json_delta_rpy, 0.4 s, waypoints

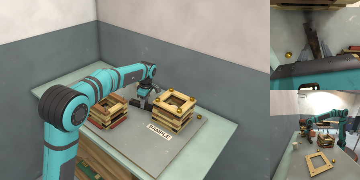R 744 199 45, 0 0 -100, -94 -34 0, 41. Base. Camera 43 -439 789, 58 59 -57, 73 -69 2

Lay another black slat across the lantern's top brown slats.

{"arm": {"position": {"x": 0.4, "y": -0.2, "z": 0.6}, "rotation": {"roll": 0.0, "pitch": 0.1, "yaw": 0.0}, "grip": 0.27}, "base": {"forward": -0.1, "left": 0.0, "turn_left": 0.0}}
